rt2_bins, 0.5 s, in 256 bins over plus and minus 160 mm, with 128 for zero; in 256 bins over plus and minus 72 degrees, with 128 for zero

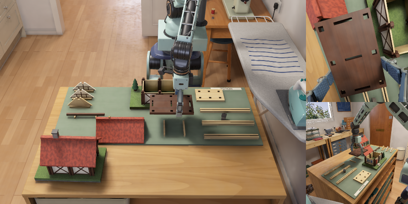R 564 -8 120, 0 -1 -100, -100 -1 0, 121. Base. Camera 1638 -92 1069, -75 -2 -66, -2 100 0

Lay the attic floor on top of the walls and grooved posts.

0 30 95 140 128 128 128 45 128 128 128
